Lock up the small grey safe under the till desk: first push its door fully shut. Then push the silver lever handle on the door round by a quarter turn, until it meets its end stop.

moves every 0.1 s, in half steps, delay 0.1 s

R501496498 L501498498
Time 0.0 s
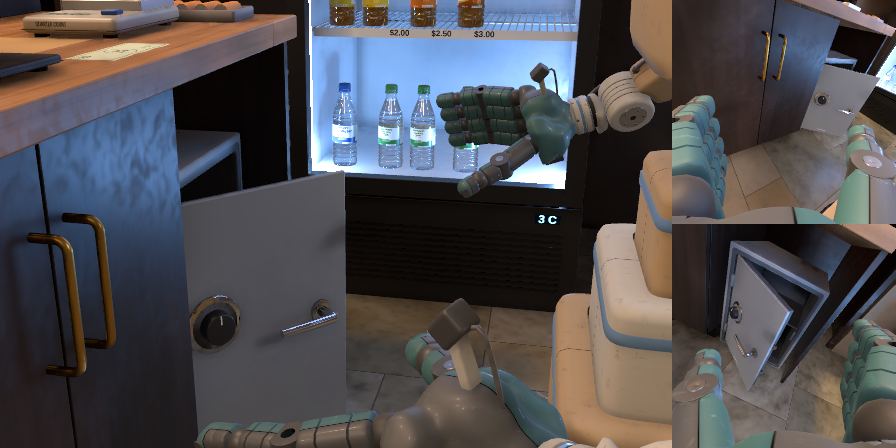C519 R552586584405531511499463593156t500404681i543593684m514593684r486593684l457593684e664507545 L501586382438523575572478566156t500597680i543407683m514407683r486407683l457407683e608521331

R501500498 L501500498
R500508500e500510500 L501508498e500508500
R500516500e499518502 L500518500e498518499
R501526498e498524503 L500528500e498526499
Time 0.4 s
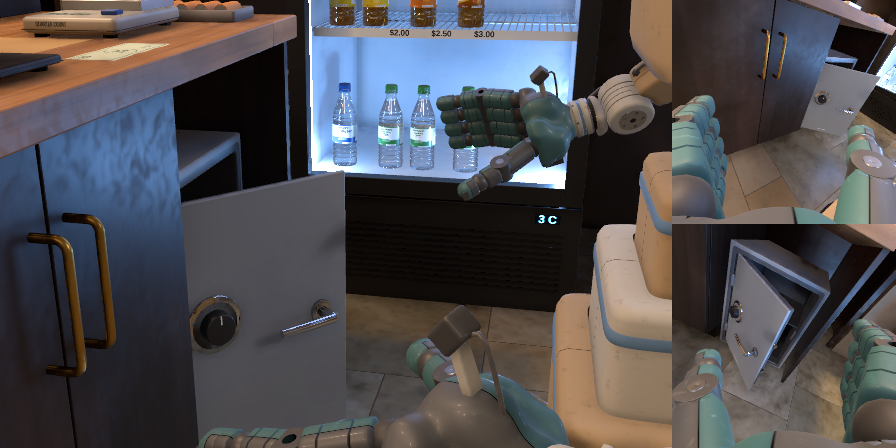C519 R552588584406531511499463593156t500404681i543593684m514593684r486593684l457593684e663509545 L502588382438523575572478566156t500597680i543407683m514407683r486407683l457407683e608523331

R501534498e496530502 L501534498e497532498
R501542498500500500500e495538502 L501542498e496538500
R501548498e491544500 L501550498e494542503
R503548499e492544498 L503552499e493542505
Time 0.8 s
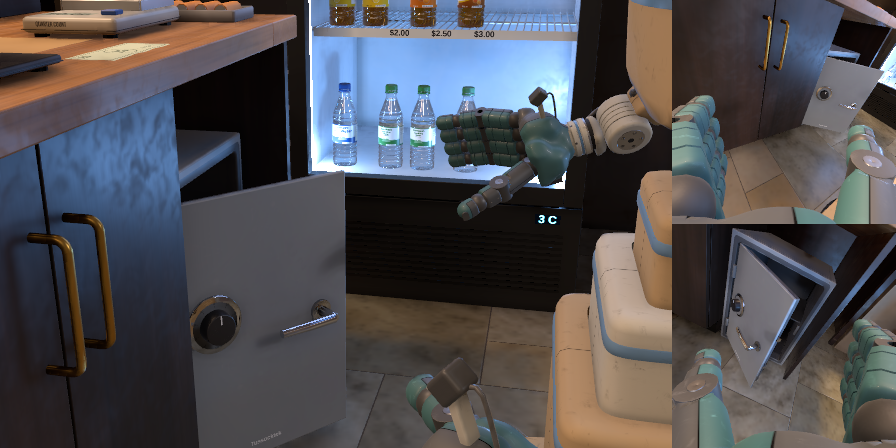C519 R552598584406531511498463593156t500404681i543593684m514593684r486593684l457593684e662518545 L502598382438523575572478566156t500597680i543407683m514407683r486407683l457407683e606532331

R503542499e493538501 L503544499501500498500e496538502
R501538498e495534504 L500538500e497534498
R500538500e495534504 L500538500e497534498
R500538500e495534504 L501540498e497534498
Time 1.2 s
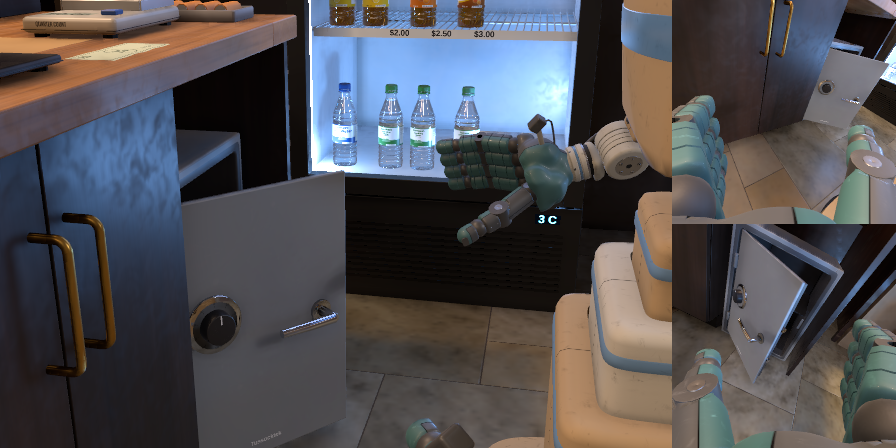C519 R552608584406531511498463593156t500404681i543593684m514593684r486593684l457593684e661526545 L502608382438524575571477566156t500597680i543407683m514407683r486407683l457407683e605540331

R501538498e495534504 L501540498e497536498
R501540498e494536503 L503540499e496536500
R500540500500500500500e494536503 L502542501e496536500
R500540500e494536503 L500542500e494536499
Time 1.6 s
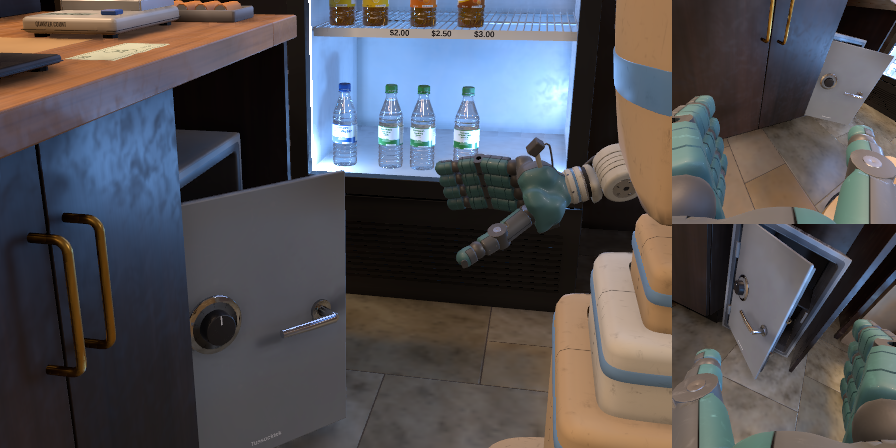C519 R552618584406531511498463593156t500404681i543593684m514593684r486593684l457593684e659534546 L502618382438523575571478566156t500597680i543407683m514407683r486407683l457407683e604548331

R501540498e494536503 L501542498e494536499
R501540498e494536503 L501540498e494534499
R501540498e494536503 L501540498e494534499
R501538498e493534505 L501540498e494534499
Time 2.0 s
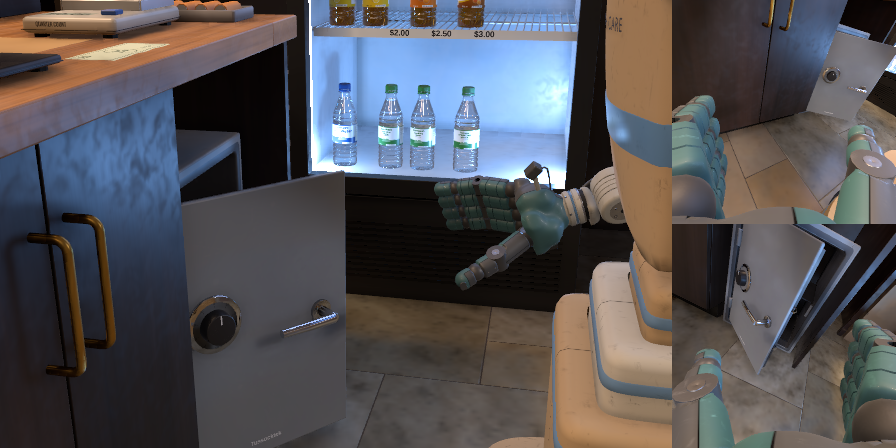C519 R552626584406531511498463593156t500404681i543593684m514593684r486593684l457593684e658540547 L502626382438523575571477566156t500597680i543407683m514407683r486407683l457407683e603555331

R500536500e493532505 L500540500e494534499
R500538500e493534505 L500538500e494534499
R500542500e491538504 L500542500e493536501
R500542500e491538504 L500542500e493536501
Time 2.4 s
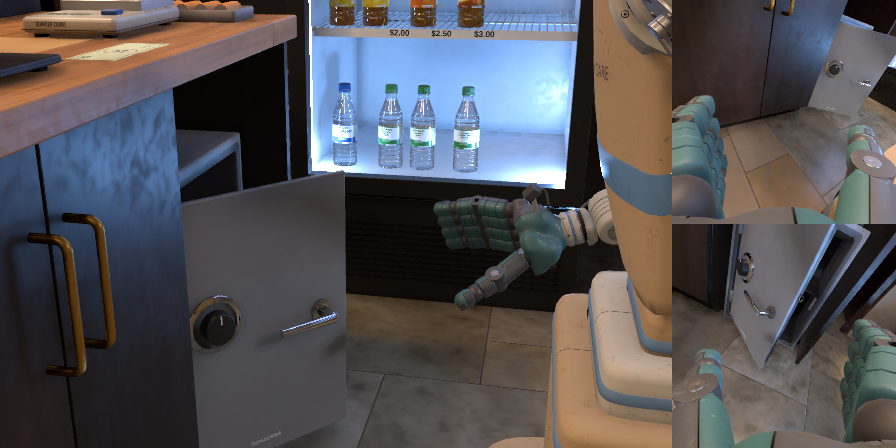C519 R552636584406532511498463593156t500404681i543593684m514593684r486593684l457593684e656548548 L502636382438524575571477566156t500597680i543407683m514407683r486407683l457407683e602562330

R500538500e491536504 L500540500e493536501
R500534500e491532504 L500536500e492532498
R498532499e493530505 L500534500e492530498
R498526499e493524508 L498526499e494524494
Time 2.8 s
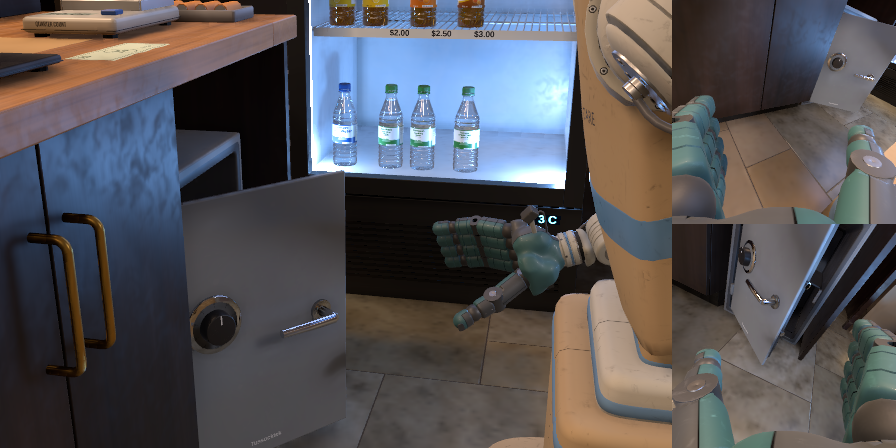C519 R552645584406531511498463593156t500404681i543593684m514593684r486593684l457593684e654556548 L502645382438524575572477566156t500597680i543407683m514407683r486407683l457407683e600570330

R498516499e496516507 L498516499e495518493
Re498508503 L500508500499500502500e498510496
R500498500501500503500 L500500500
hold
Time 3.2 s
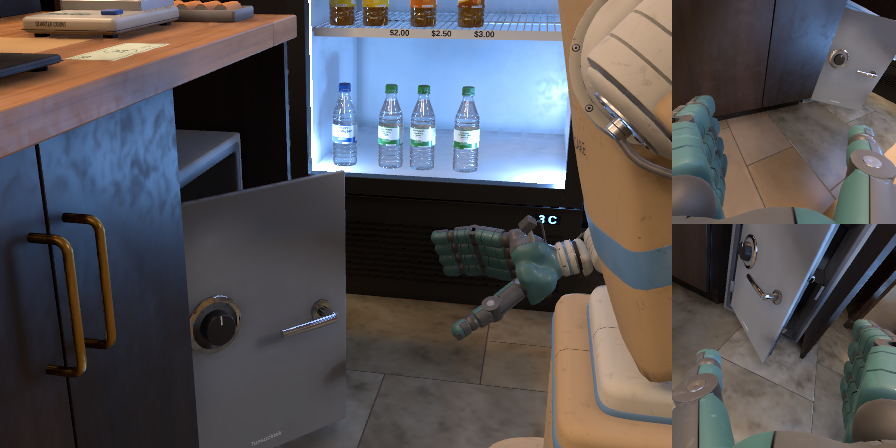C519 R552648584406531511498463593156t500404681i543593684m514593684r486593684l457593684e653559550 L501648382438523575572478566156t500597680i543407683m514407683r486407683l457407683e599574329

R501500498500500500500
hold
hold
R491498483507498492500
R479500465511494485500
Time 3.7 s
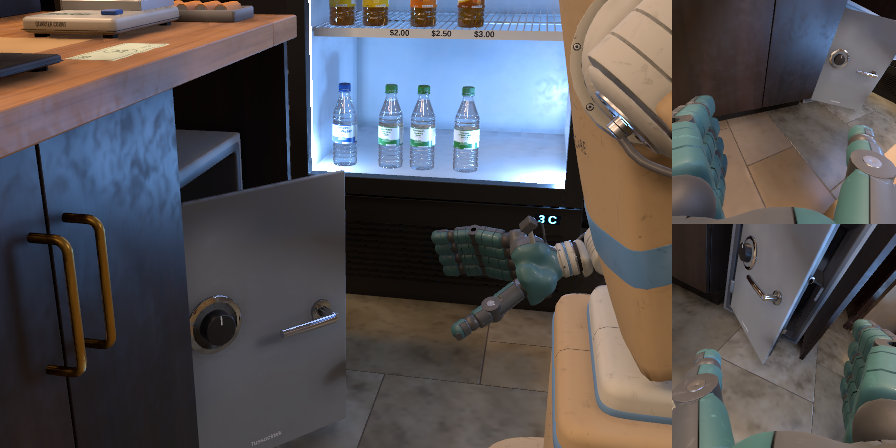C519 R552648584405530511499463593156t500404681i543593684m514593684r486593684l457593684e653560550 L501648382438523575572478566156t500597680i543407683m514407683r486407683l457407683e599574329

R469500446516492479500
R464500434521490475500
R460498429522488473500
R457498430522486473500
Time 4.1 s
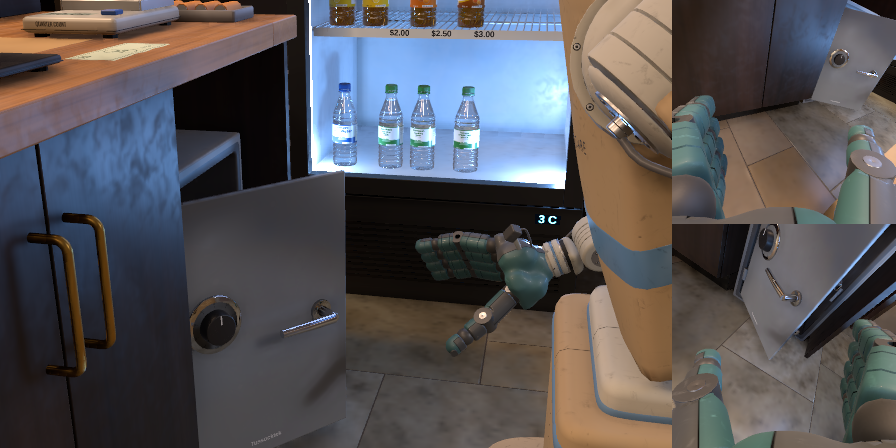C519 R544649571411545510486452586156t500404681i543593684m514593684r486593684l457593684e656558546 L501648382438523575572478566156t500597680i543407683m514407683r486407683l457407683e599574329

R454498428524484474500
R450498430523484476500
R450496435523482476500
R448496441522480478500
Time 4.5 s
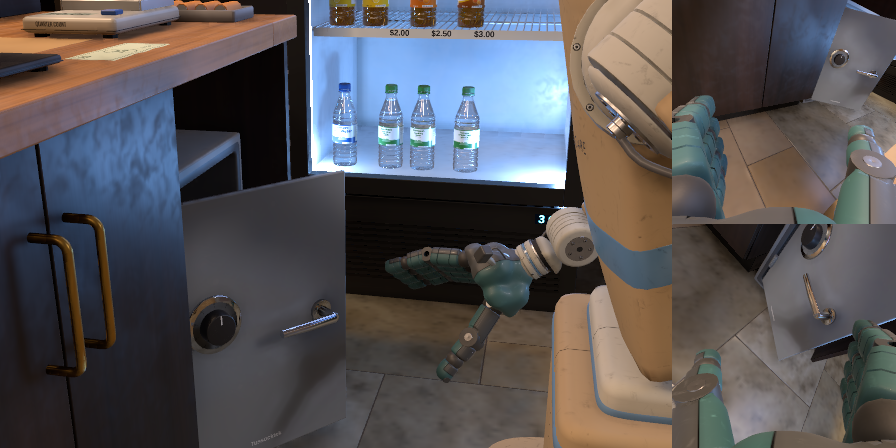C519 R533650556420559511467442574156t500404681i543593684m514593684r486593684l457593684e655568537 L501648382438523575572478566156t500597680i543407683m514407683r486407683l457407683e599574329

R445498451522478478500
R441500462523478479500
R437502478522478481500
R433506492524480482500
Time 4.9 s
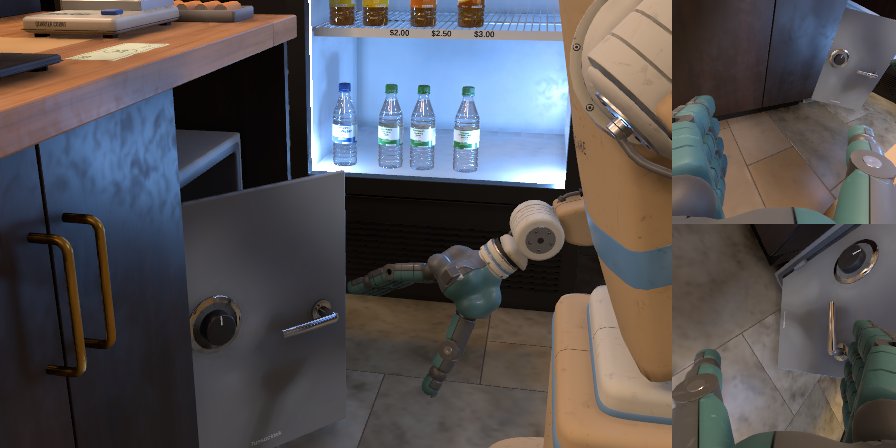C519 R523650546428569511449437558156t500404681i543593684m514593684r486593684l457593684e649580529 L501648382438523575572478566156t500597680i543407683m514407683r486407683l457407683e599574329

R436504507524480482500
R444502519524482482500
R458498529523484483500
R470496536522486485500
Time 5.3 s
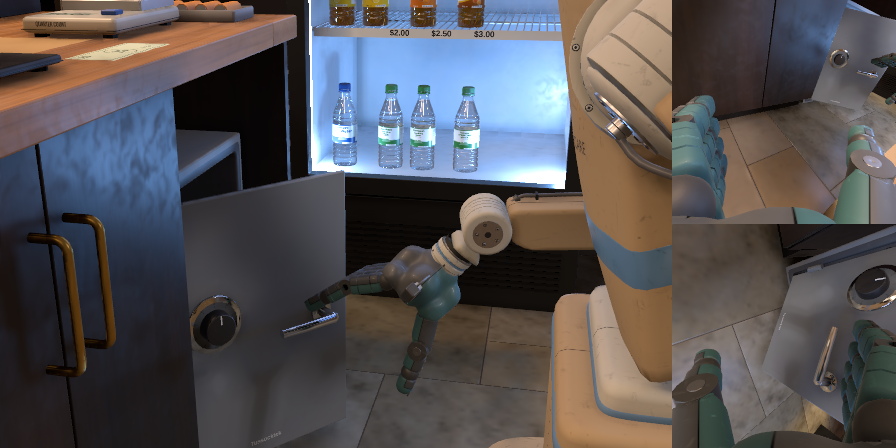C519 R509652547437576514432437537156t500404681i543593684m514593684r486593684l457593684e633593530 L501648382438523575572478566156t500597680i543407683m514407683r486407683l457407683e599574329

R471496543514490492500
R467496546
R469496547500498500500
R471496548500498500500
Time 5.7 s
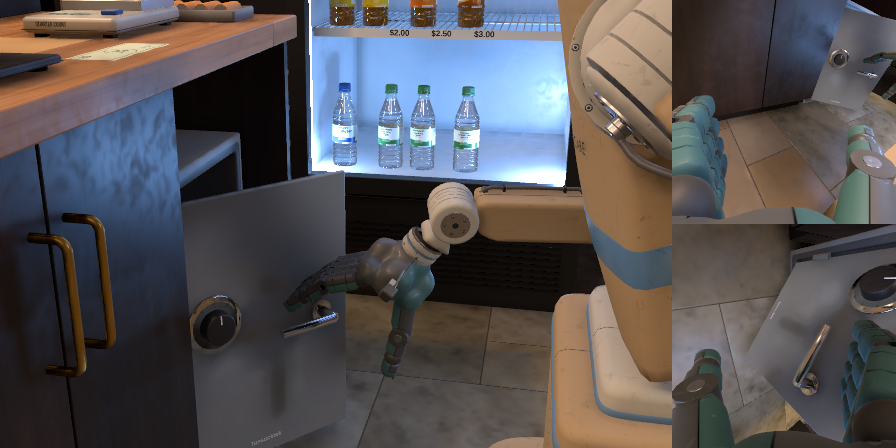C519 R501652557441579517425439524156t500404681i543593684m514593684r486593684l457593684e622593544 L501648382438523575572478566156t500597680i543407683m514407683r486407683l457407683e599574329

R468498553500496500500
R462498559502494501500
R457496560503494499500
R452496556503492499500
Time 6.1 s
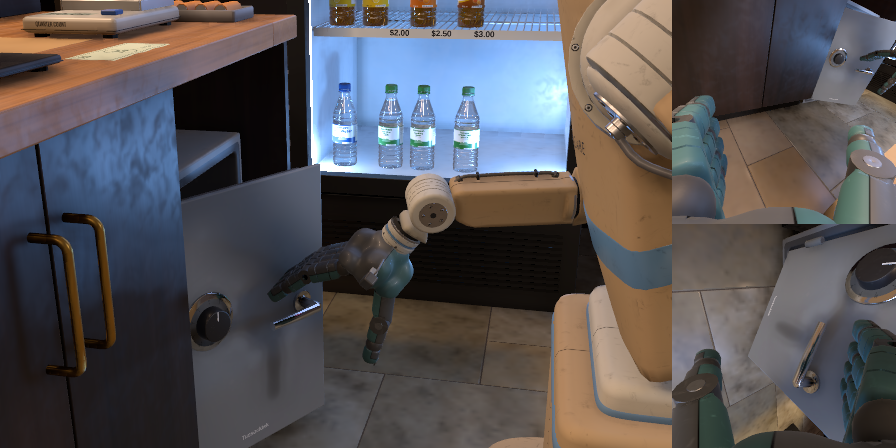C519 R494652567441579516424439521156t500404681i543593684m514593684r486593684l457593684e616590555 L501648382438523575572478566156t500597680i543407683m514407683r486407683l457407683e599574329

R449496554500492500500
R446496550500492500500l500501500
R444496546502490501500
R444496542502490501500
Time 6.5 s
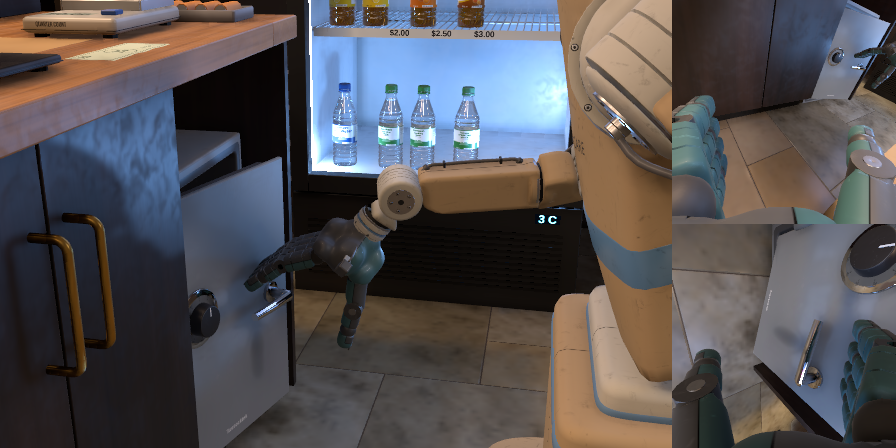C519 R483652579440579512422439516156t500404681i543593684m514593684r486593684l457593684e604587564 L501648382438523575572478566156t500597680i543407683m514407683r486407683l457407683e599574329

R451496534500492500500
R462496522500494500500
R481496510
hold
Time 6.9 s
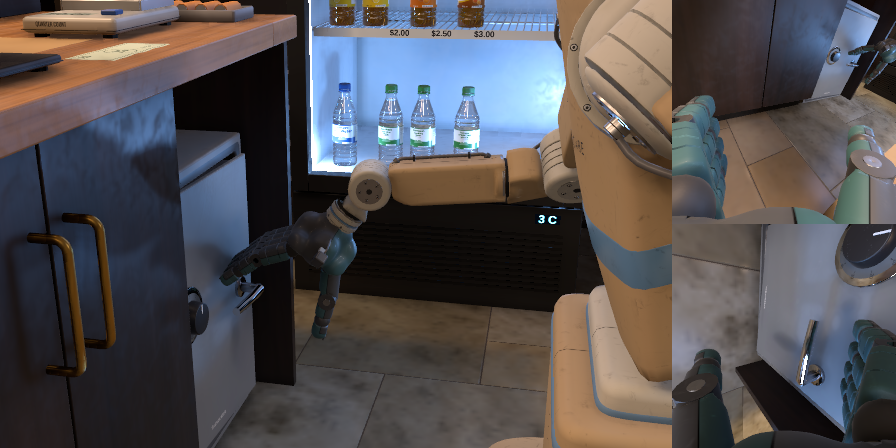C519 R471652587440579508421439510156t500404681i543593684m514593684r486593684l457593684e592587567 L501648382438523575572478566156t500597680i543407683m514407683r486407683l457407683e599574329

hold
hold
hold
hold
R503494499
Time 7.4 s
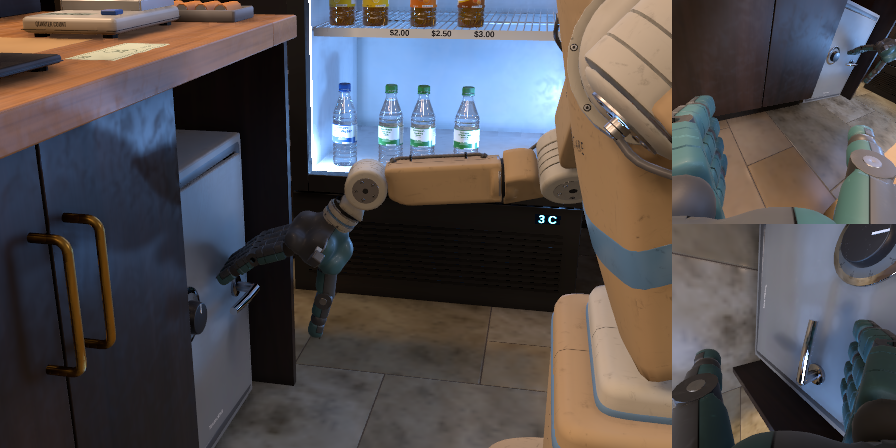C519 R471652587439579508422439510156t500404681i543593684m514593684r486593684l457593684e592587567 L501648382438523575572478566156t500597680i543407683m514407683r486407683l457407683e599574329

hold
hold
hold
R497496501
R493496501
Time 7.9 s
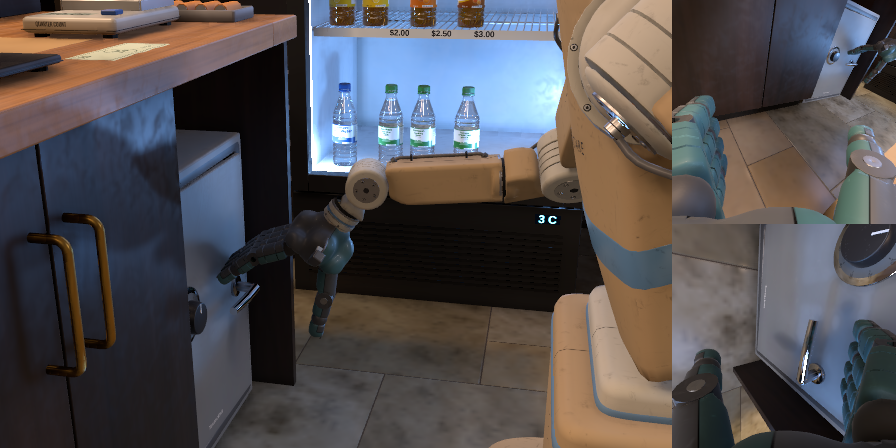C519 R471652587439579508422439510156t500404681i543593684m514593684r486593684l457593684e593587567 L501648382438523575572478566156t500597680i543407683m514407683r486407683l457407683e599574329

R490496501
R489496503
R489496503
R489496503
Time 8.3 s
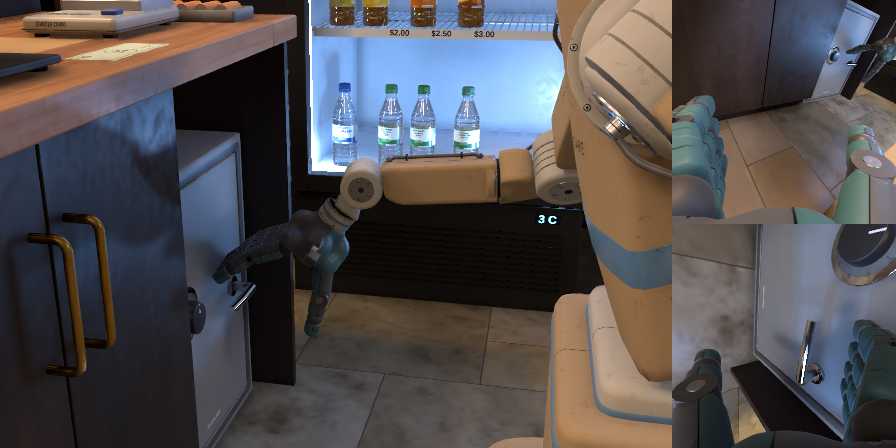C519 R469652587439579508422439510156t500404681i543593684m514593684r486593684l457593684e591588567 L501648382438523575572478566156t500597680i543407683m514407683r486407683l457407683e599574329

R490496501
R486496504
R484496505
R500498500500500500500l500502499
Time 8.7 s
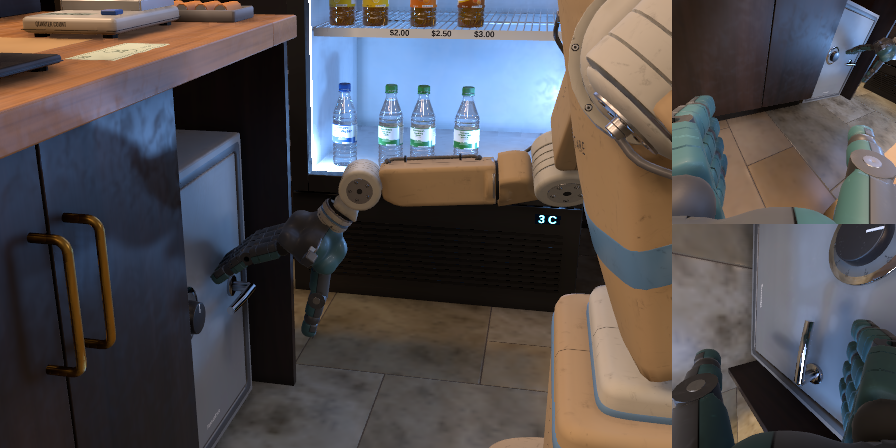C519 R468651587438578509422438510156t500404681i543591684m514591684r486591684l457591684e590588566 L501648382438523575572478566156t500597680i543407683m514407683r486407683l457407683e599574329

R503498499499498497500l500503499
R502496501
hold
R497494501
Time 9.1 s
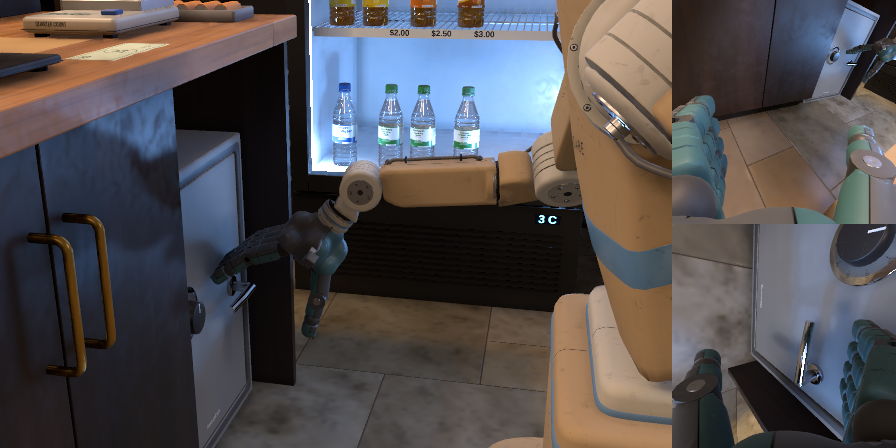C519 R468652587438578509422438510156t500404681i543592684m514592684r486592684l457592684e590588566 L501648382438523575572478566156t500597680i543407683m514407683r486407683l457407683e599574329

hold
R498496499l500502499
R507500488499498497500
R518504471
R521516459499498497500
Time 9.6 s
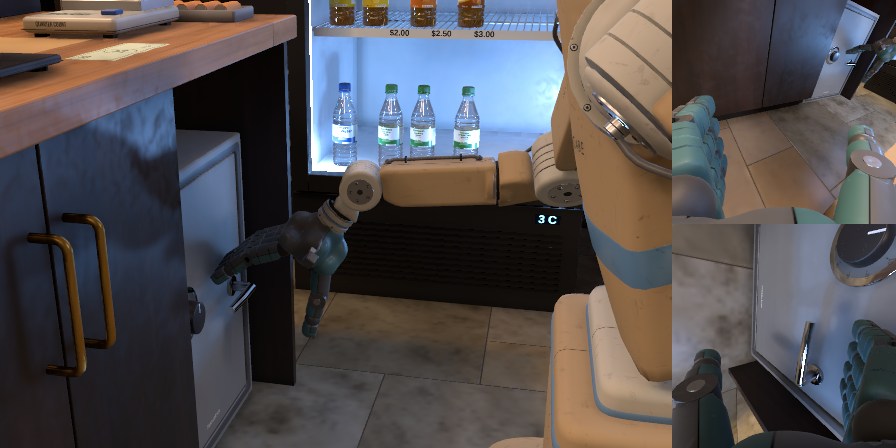C519 R469652586439579509422438510156t500404681i543593684m514593684r486593684l457593684e590589566 L501648382438523575572478566156t500597680i543407683m514407683r486407683l457407683e599574329

R516528452498496499500l500501500
R511538460
R506538473498498499500l500501500
R502540485l500499500
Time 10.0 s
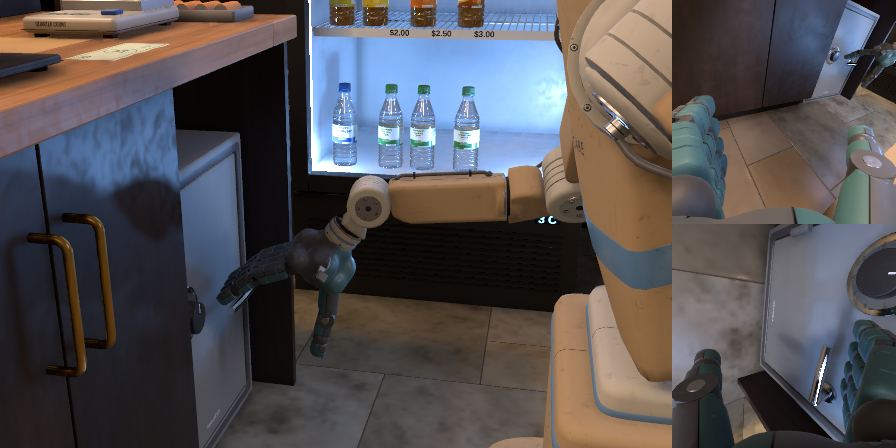C519 R472658577440579507421439509156t500404681i543593683m514593683r486593683l457593683e594594559 L501648382438523575572478566156t500597680i543407683m514407683r486407683l457407683e599574329

R499542493l500499500
R503546499
R508560502502500497500l500498501
R512570511r500495502l500495502
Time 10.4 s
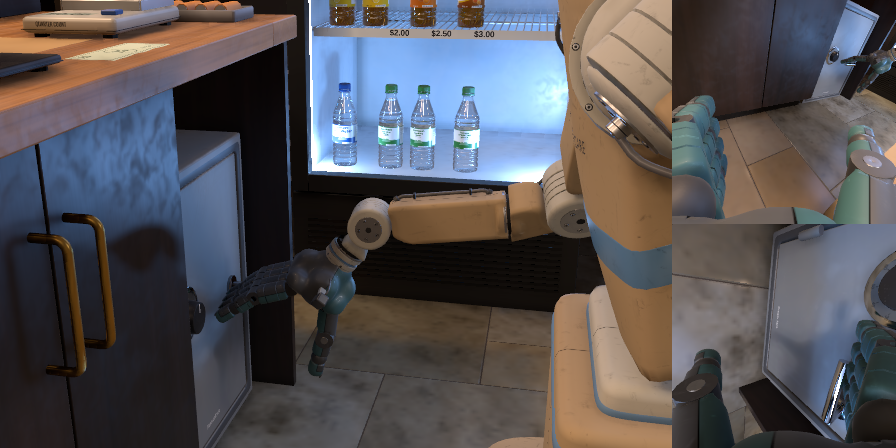C519 R471666575437578507423437508156t500404681i543597682m514597682r486597682l457597682e592597554 L502648382438523575572478566156t500597680i543407683m514407683r486407683l457407683e599574329

R513570521500502488500r500493503l500493503
R521570532r500490504l500490504
R527566541494504485500l500488506
R530558552494506487500r500492504l500486506
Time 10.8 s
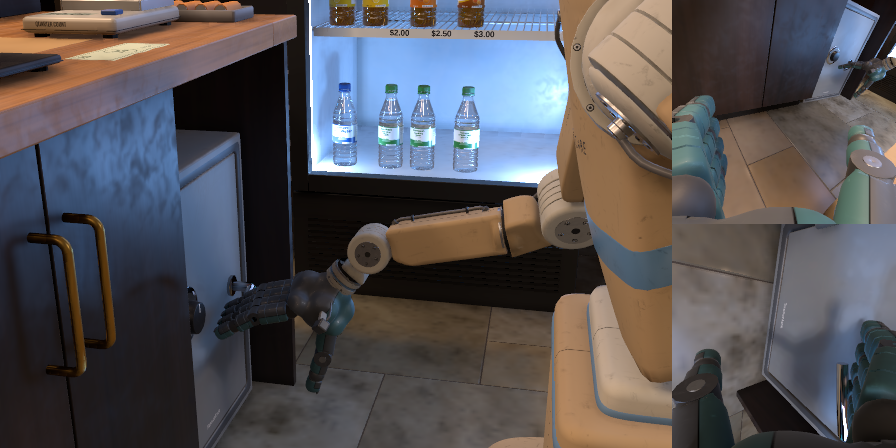C519 R471677578436576510423436502156t500404681i543601680m514601680r486601680l457601680e588600550 L501649382438523575572478566156t500597680i543407683m514407683r486407683l457407683e599574329

R533550560l500485506
R533538560491512488500r500493503l500484507
R531524554l500483507
R527514541l500483506
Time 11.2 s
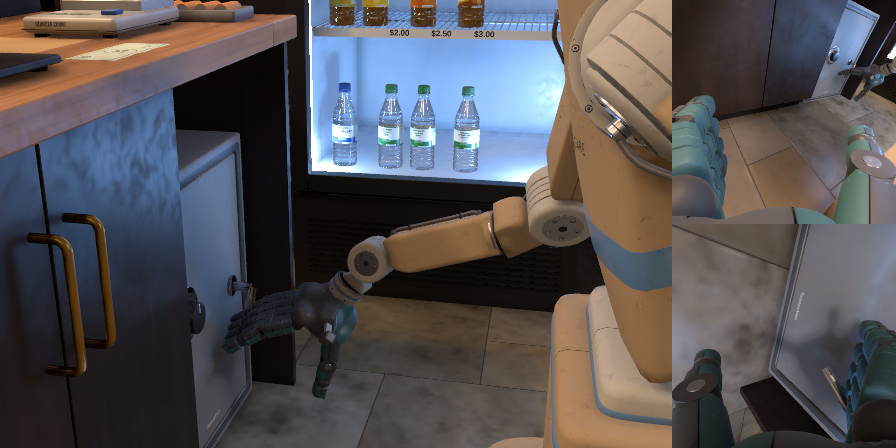C519 R473684585438578510422438498156t500404681i543599681m514599681r486599681l457599681e585599552 L501649382438523575572478566156t500597680i543407683m514407683r486407683l457407683e599574329

R523510529l500482507
Rl500482507
Rl500482507 L501496498
Rl500481507
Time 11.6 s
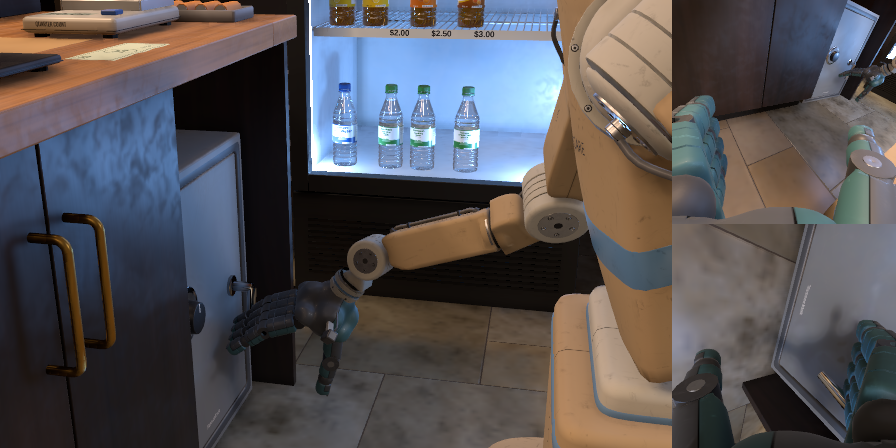C519 R473685588439579510421439497156t500404681i543597682m514597682r486597682l457597682e584598553 L501648382438523575572478566156t500597680i543407683m514407683r486407683l457407683e599574329

R519510522
R522510526l500480507
R523510529 L502498501
R522510533l500479507
